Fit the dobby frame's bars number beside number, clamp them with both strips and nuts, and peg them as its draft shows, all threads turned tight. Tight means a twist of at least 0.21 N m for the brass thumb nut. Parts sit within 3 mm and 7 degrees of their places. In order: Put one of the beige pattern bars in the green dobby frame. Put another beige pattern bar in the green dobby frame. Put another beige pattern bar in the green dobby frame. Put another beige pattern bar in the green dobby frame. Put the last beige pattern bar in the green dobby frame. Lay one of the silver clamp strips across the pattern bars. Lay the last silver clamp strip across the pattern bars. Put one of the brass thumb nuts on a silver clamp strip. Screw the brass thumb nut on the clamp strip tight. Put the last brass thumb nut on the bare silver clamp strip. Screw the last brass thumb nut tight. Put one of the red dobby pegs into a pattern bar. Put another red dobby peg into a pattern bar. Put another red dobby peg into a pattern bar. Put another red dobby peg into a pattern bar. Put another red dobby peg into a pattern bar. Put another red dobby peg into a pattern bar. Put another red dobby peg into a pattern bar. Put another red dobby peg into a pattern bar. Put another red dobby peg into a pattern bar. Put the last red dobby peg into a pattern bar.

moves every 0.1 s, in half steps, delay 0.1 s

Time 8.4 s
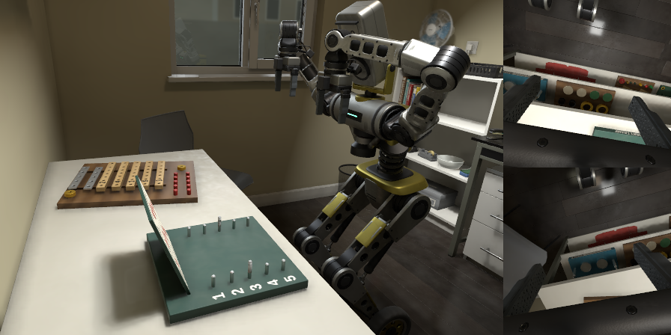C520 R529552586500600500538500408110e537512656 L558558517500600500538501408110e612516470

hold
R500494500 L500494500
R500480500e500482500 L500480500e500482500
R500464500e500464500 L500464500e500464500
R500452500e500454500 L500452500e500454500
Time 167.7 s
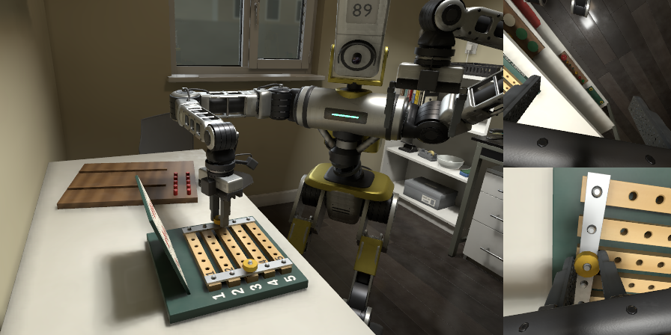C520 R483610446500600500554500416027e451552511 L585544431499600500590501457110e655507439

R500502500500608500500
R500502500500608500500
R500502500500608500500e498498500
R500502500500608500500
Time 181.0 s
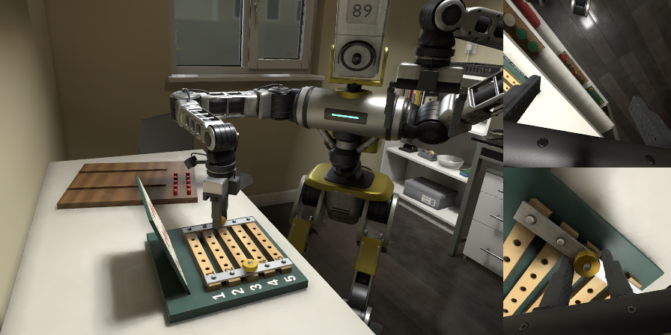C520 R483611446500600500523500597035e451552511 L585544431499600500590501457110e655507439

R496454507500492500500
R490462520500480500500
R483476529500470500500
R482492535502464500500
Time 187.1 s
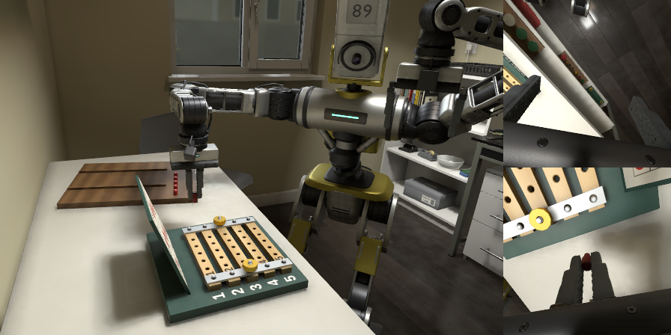C520 R468598449500600501405500468011e449549515 L585544431499600500590500457110e655507439

R528502391498492500500
R528502389498494500500
R528502391498494500500
R527502395500492502500
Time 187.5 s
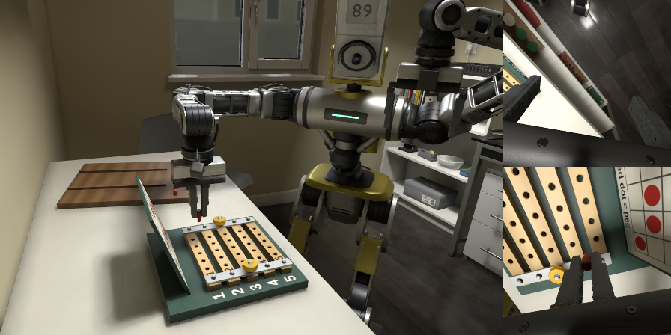C520 R474599426500600500407500464011e460548494 L585544431499600500590500457110e655507439

R520502414500494502500
R515500440498496502500
R505500468
R500500490498498500500
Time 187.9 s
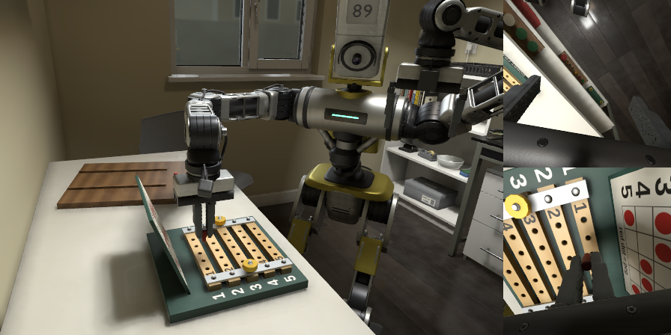C520 R479599410500600500408500460011e471548481 L585544431499600500590500457110e655507439

hold
hold
R498522500
R498544502
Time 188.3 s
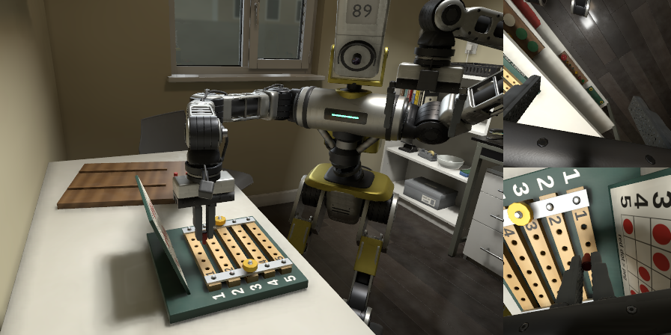C520 R479599410500600499409500459011e471549481 L585544431499600500590501457110e655507439

R498552502
R498546502
R498538500
R498530500
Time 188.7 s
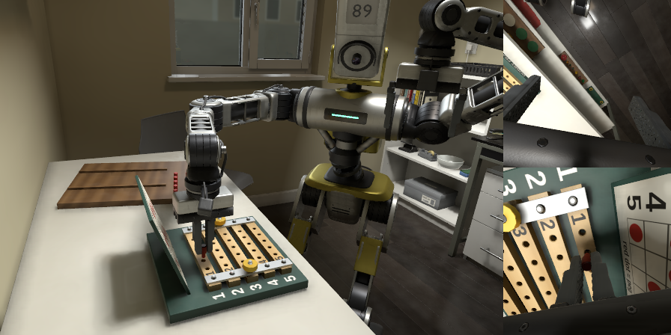C520 R478609410500600500409500459011e470554482 L585544431499600500590501457110e655507439

R500520500
hold
hold
R500502500502500500511
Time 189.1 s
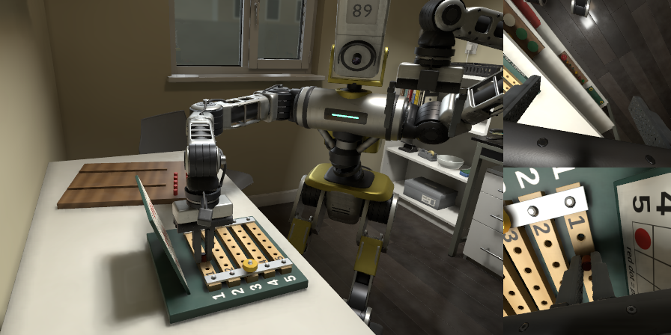C520 R478612410500600500409500459011e470555482 L585544431499600500590501457110e655507439

hold
R500502500500500500500
hold
R500488500
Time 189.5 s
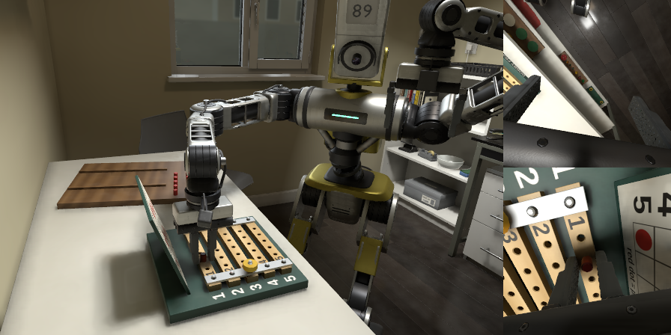C520 R478612410500600500409500460022e471555481 L585544431499600500590501457110e655507439

R500466500
R494452517500502500500
R481452549500504500500e457470546 Le500498500
R471468576500506500500
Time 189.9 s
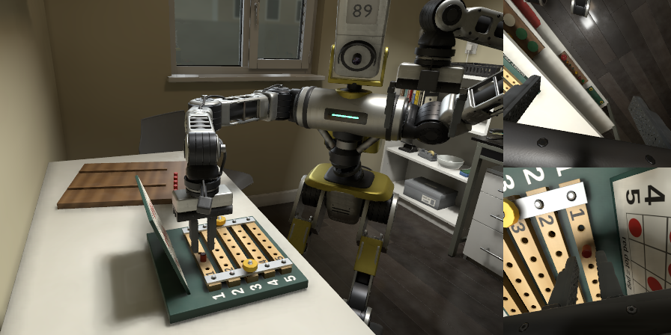C520 R476604414500600500408500461022e466550486 L585544431499600500590501457110e655507439

R466488593500506500500
R462504600500506500500
R462506602500506498500
R462508602502508498500
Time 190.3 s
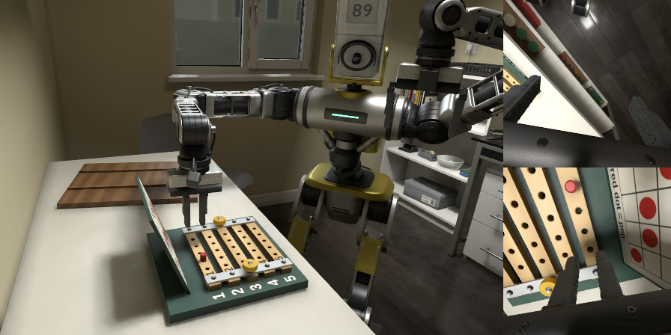C520 R469603435500600499406499465022e453550505 L585544431499600500590501457110e655507439

R462508602502508500500
R462508602502508500500
R462506602500506498500
R462506600500506498500
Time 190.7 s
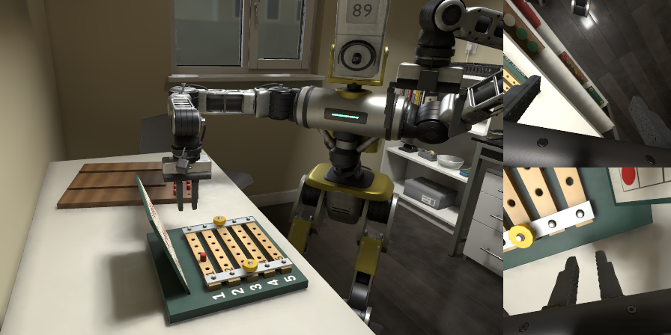C520 R461604453500600500405499470022e448551522 L585544431499600500590501457110e655507439

R462506600502508500500
R462506600502508500500
R462506600502506500500
R462506600500506500500
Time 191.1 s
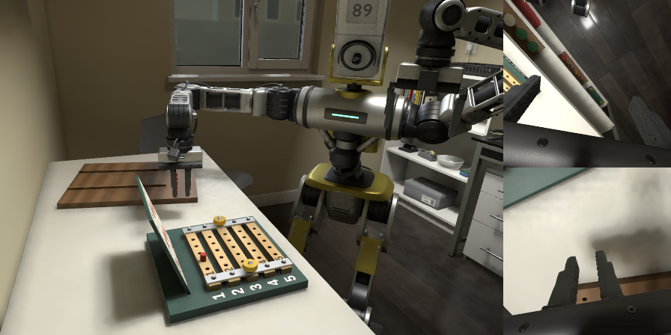C520 R452606478500600500403500475022e448552550 L585544431499600500590501457110e655507439

R462506598500508500500
R469506587
R475504566502504498500
R485502542
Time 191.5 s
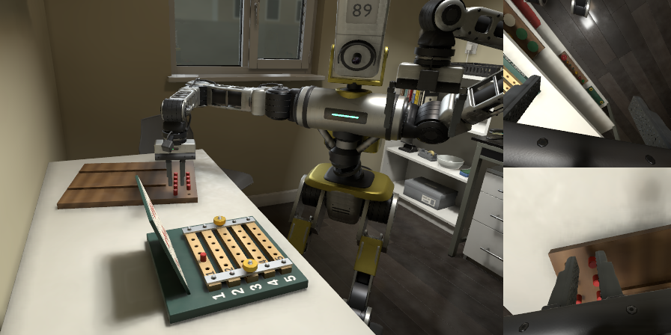C520 R446607494500600499402499479022e452552565 L585544431499600500590501457110e655507439

hold
R499500504
hold
hold
R500522500
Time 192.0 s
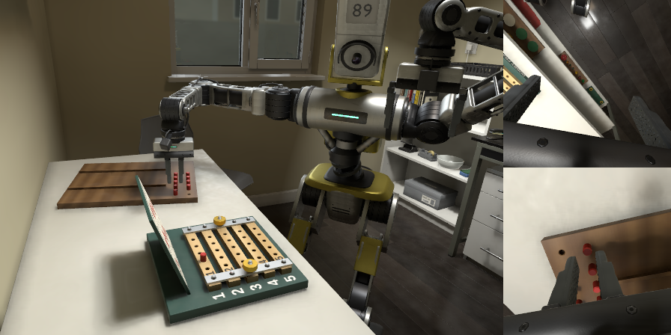C520 R445607498500600500402500480022e454551569 L585544431499600500590501457110e655507439

R500542500
R498546500
R498538500
R500524500
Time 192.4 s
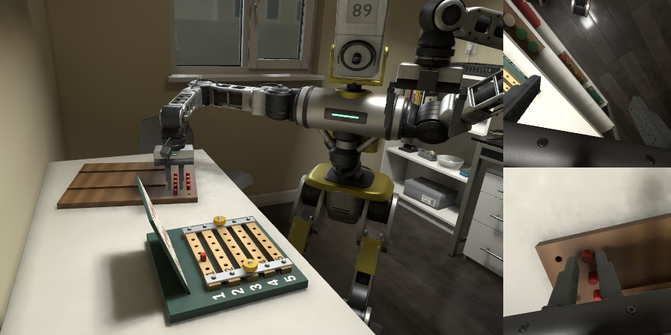C520 R444615498500600500402500480022e454552569 L585544431499600500590501457110e655507439

hold
hold
hold
R500500500500502500478
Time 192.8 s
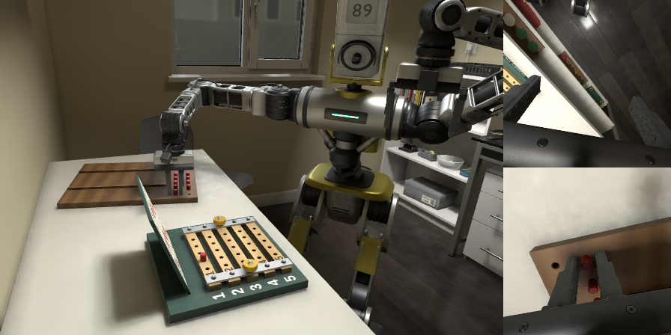C520 R445617498500600500402500480022e454552569 L585544431499600500590501457110e655507439

hold
hold
hold
R500488500
R500466500
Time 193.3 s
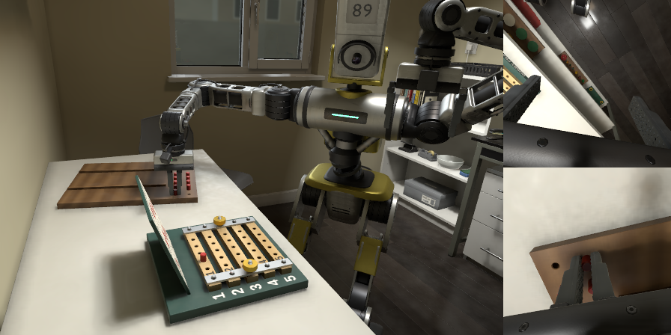C520 R445617498500600500402500480011e454552569 L585544431499600500590501457110e655507439

R503440495
R507418485500498500500
R515422460500496500500
R525450430500494500500
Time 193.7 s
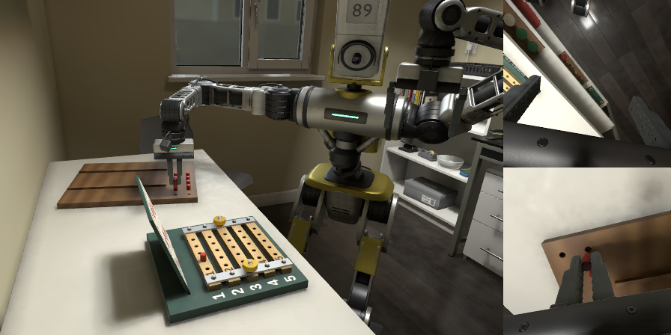C520 R446603496500600500402500480011e453551566 L585544431499600500590501457110e655507439

R534478409500494500500
R538494402500492500500e472492400 Le498500500
R536500399500492500500e481488400
R536500397500492502500
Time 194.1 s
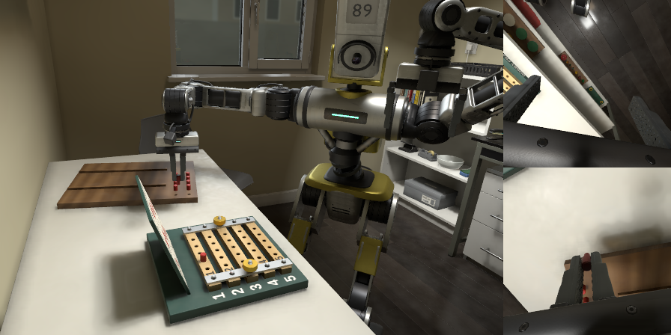C520 R453598477500600500403500474011e447550545 L585544431499600500590500457110e655507439

R538502398500492500500
R538502400498492500500
R538502400498494500500
R538502400498494502500
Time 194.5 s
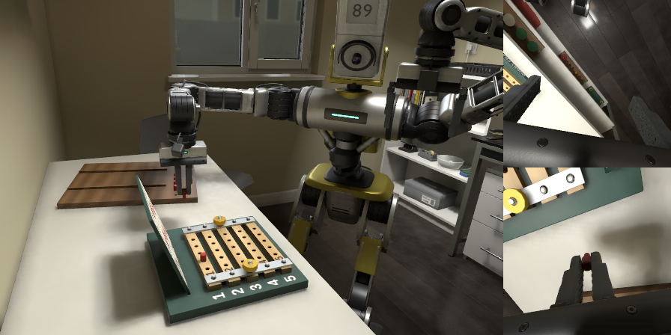C520 R460598458500600501405500470011e447549528 L585544431499600500590500457110e655507439

R538502400498492500500
R538502400500492500500
R538500400500492500500
R538500402498492502500
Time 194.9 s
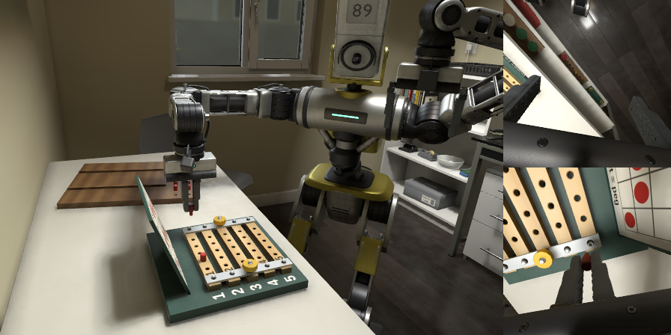C520 R469599434500600501407500464011e455549501 L585544431499600500590500457110e655507439

R531502415498494502500
R523502433498496500500
R513500460498496500500
R506500483
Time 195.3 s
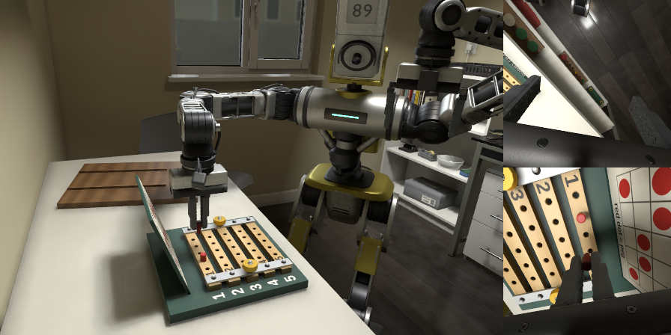C520 R475599419500600500408500461011e463549490 L585544431499600500590500457110e655507439

hold
hold
R498522502
R498542502
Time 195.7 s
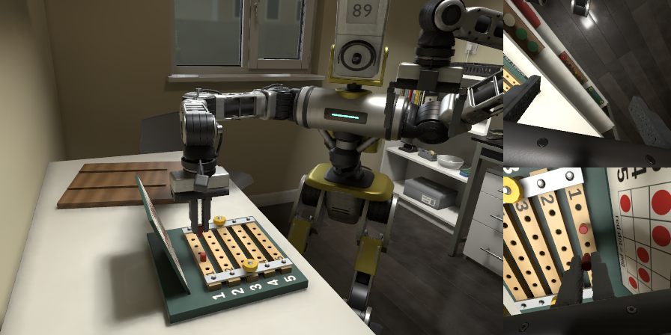C520 R475599416500600499409500460011e464550488 L585544431499600500590501457110e655507439

R498552500
R498546500
R500540500
R500530500
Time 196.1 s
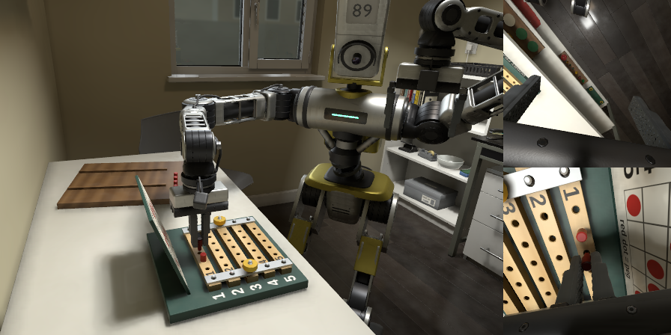C520 R475609416500600500409500460011e464554488 L585544431499600500590501457110e655507439

R500518500
R500506500
hold
R500502500502500500500
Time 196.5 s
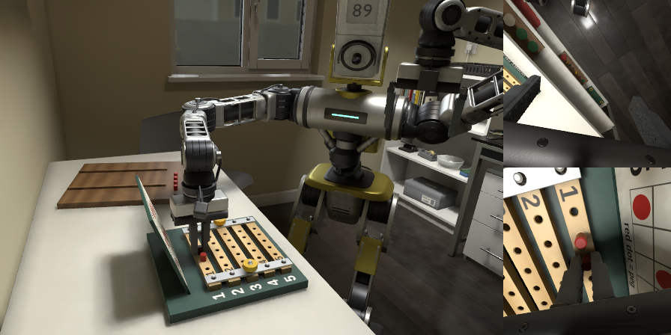C520 R475612416500600499409500460011e464555488 L585544431499600500590501457110e655507439

hold
hold
R500502500500500500511
hold
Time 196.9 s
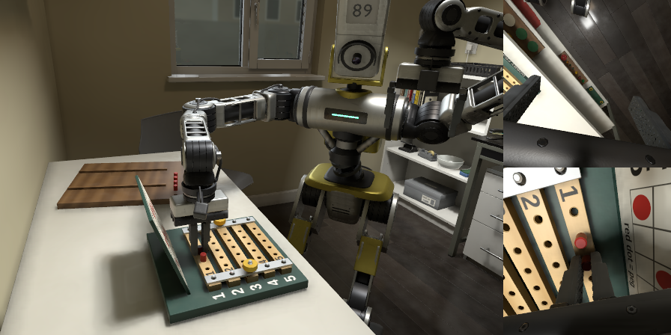C520 R475612416500600500409500460013e465555488 L585544431499600500590501457110e655507439

hold
R500500500
R500496500
R500478500
R499456506
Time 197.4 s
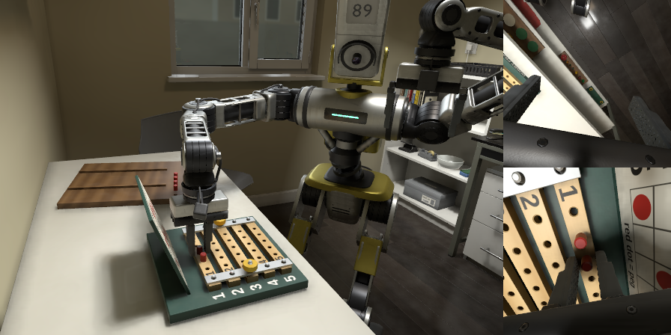C520 R475612416500600500409500460022e465555488 L585544431499600500590501457110e655507439

R493448533500502500500e475470531 Le502500500
R484458566500506500500e454476562
R477478589500506500500e447486583
R476496601500506500500
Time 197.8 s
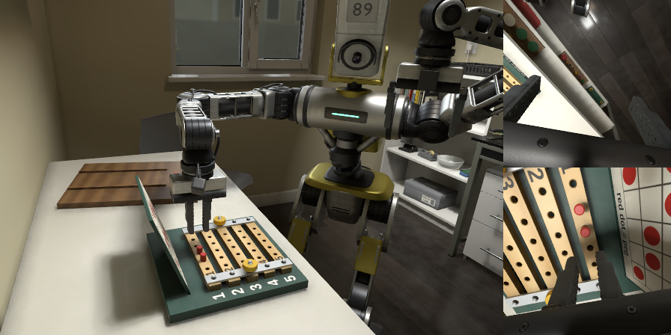C520 R472602428499600499407499462022e457549499 L585544431499600500590501457110e655506439

R475508607502508498500
R475504607500508498500
R475508607500508498500
R475508607502506500500
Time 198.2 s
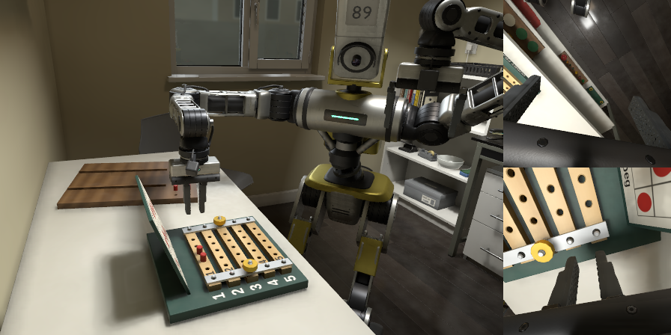C520 R467604451500600499405500468022e448551521 L585544431499600500590501457110e655507440

R475508607502506500500
R473506607502506500500
R473506605502508498500
R475506605500508498500
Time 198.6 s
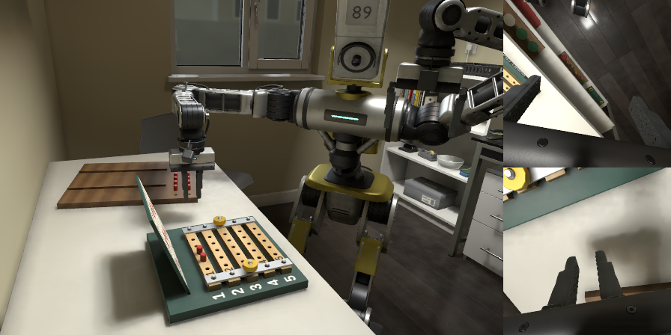C520 R461605473500600500404500472022e447552544 L585544431499600500590501457110e655507440

R475506605500508500500e523496613
R473506607502506500500
R473508605502506500500
R477508599500506500500
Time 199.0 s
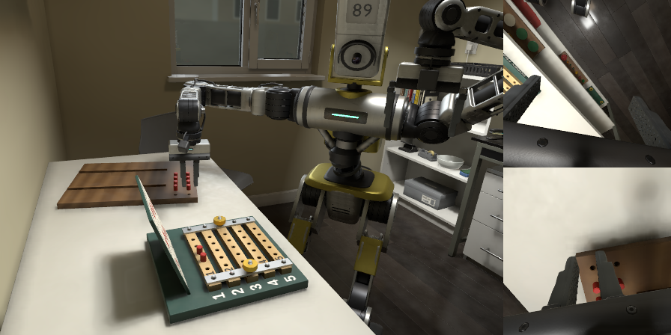C520 R456606496500600500403500477022e454552568 L585544431499600500590501457110e655507439

R481504580500506500500
R488502557
R494502529
hold
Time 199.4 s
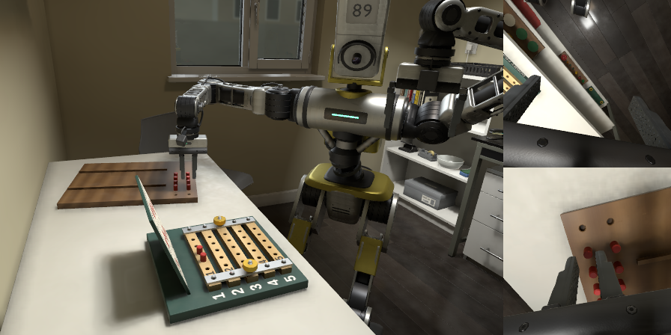C520 R453607509500600499402500480022e461551581 L585544431499600500590501457110e655507439

hold
R500500500
R500504500
R500520500
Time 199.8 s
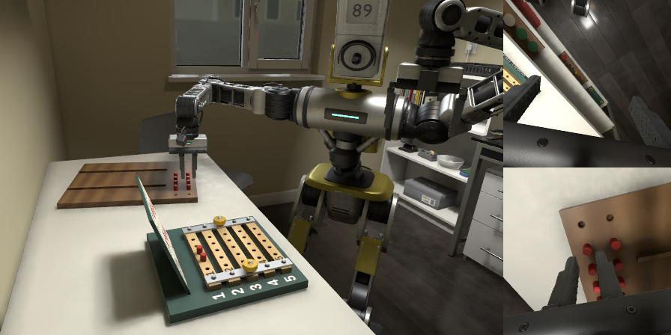C520 R453607509500600500402500480022e461551581 L585544431499600500590501457110e655507439

R498538500
R498544500
R500540500
R500524500500502500500
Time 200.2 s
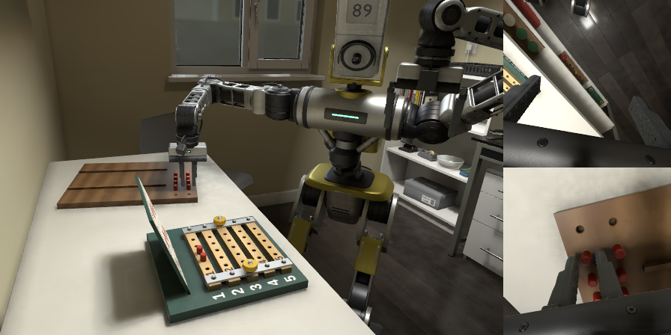C520 R453616509500600500402500480022e460551580 L585544431499600500590501457110e655507439

hold
R500500500500500500500
hold
R500500500500500500478
hold
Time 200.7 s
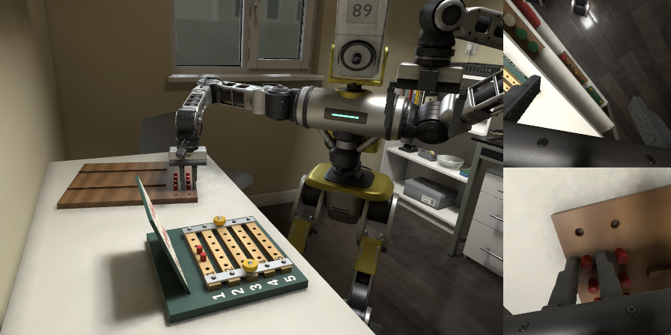C520 R453617509500600500402500480022e460551580 L585544431499600500590501457110e655507439

hold
hold
R500496500
R500478500
R500454498e502506502
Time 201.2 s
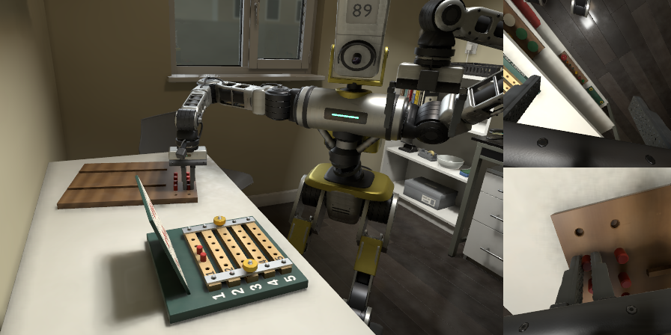C520 R453616509500600500402500480011e460551580 L585544431499600500590501457110e655507439

R504428491e497508495
R509416475500498500500e484506478
R520434447500496500500
R528464418502494500500
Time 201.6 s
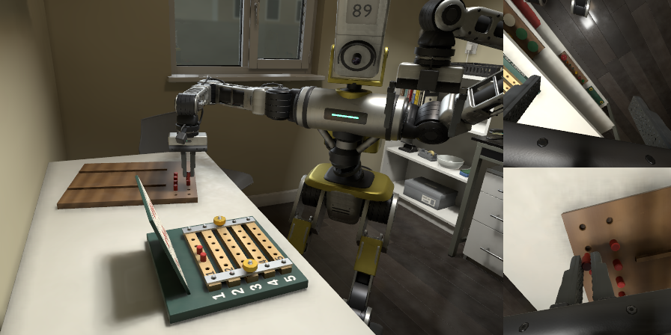C520 R454601505500600500402499480011e457552575 L585544431499600500590501457110e655506439

R533486403502492500500
R534498399500492498500
R534502399498492500500
R534502399498492500500
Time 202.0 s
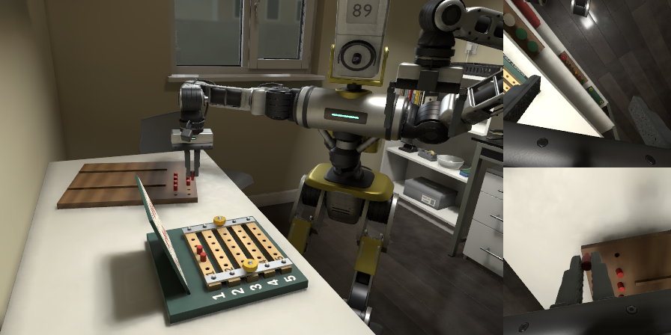C520 R461598485500600501403500474011e448551552 L585544431499600500590500457110e655507439

R536502399498492500500
R536502399498492500500e497492391
R534502399500492500500
R534500399500492500500
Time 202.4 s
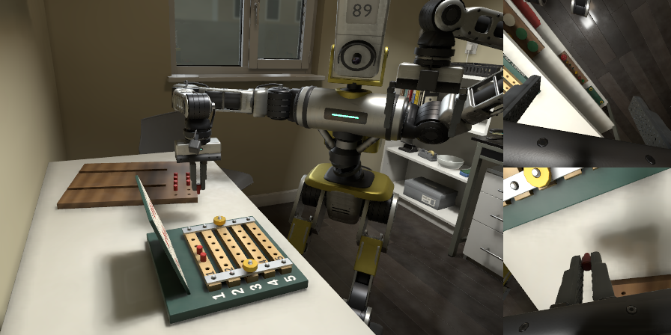C520 R468599466500600500405500469011e447550534 L585544431499600500590500457110e655507439

R536502399498492500500
R536500399498492502500
R534500401498494502500
R533502405500494500500
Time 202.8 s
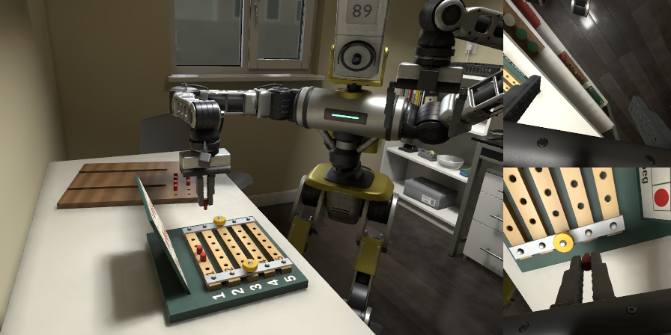C520 R475599444500600501407500464011e451549512 L585544431499600500590500457110e655507439

R527502424500494500500
R518502447
R508500473498498500500
hold
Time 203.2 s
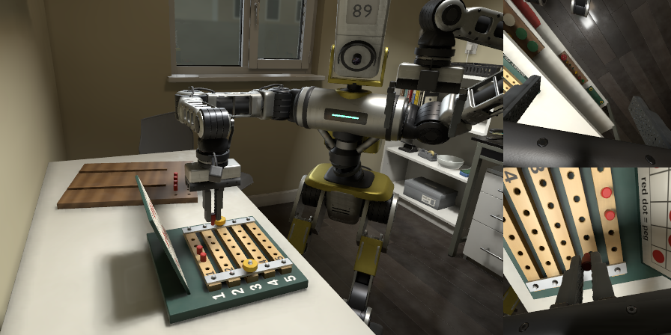C520 R481599428500600501408500460011e458549496 L585544431499600500590500457110e655507439

hold
hold
R500522500
R500544500
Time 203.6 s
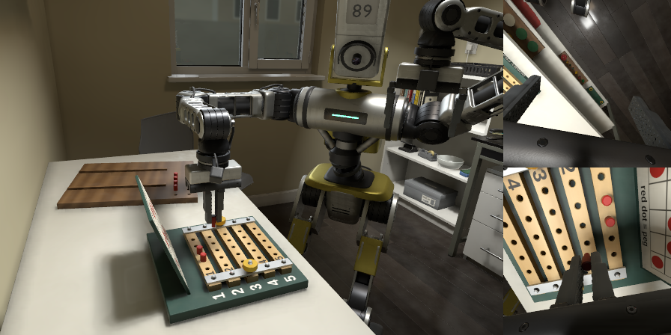C520 R481599427500600500408500460011e459550495 L585544431499600500590501457110e655507439

R498552500
R500546498
R500538500
R500532500
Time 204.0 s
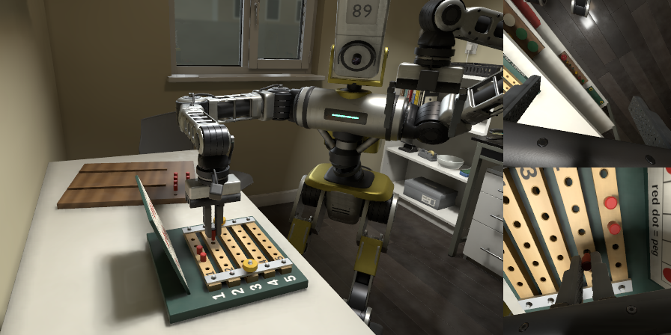C520 R481609427500600500408500460011e459555495 L585544431499600500590501457110e655507439

R500518500
R500506500
hold
hold
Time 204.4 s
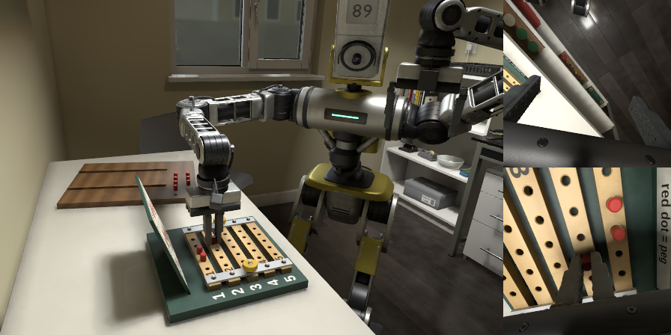C520 R481612427500600500408500460011e459555495 L585544431499600500590501457110e655507439

R500502500500500500511
hold
hold
hold
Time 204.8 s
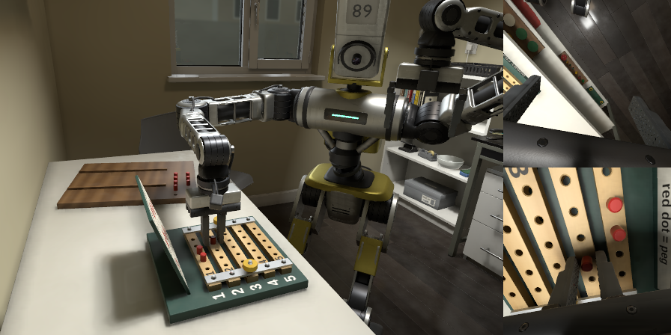C520 R481613427500600500408500460022e459556495 L585544431499600500590501457110e655507439

R500486500
R500462500
R490450518
R474454554500504500500
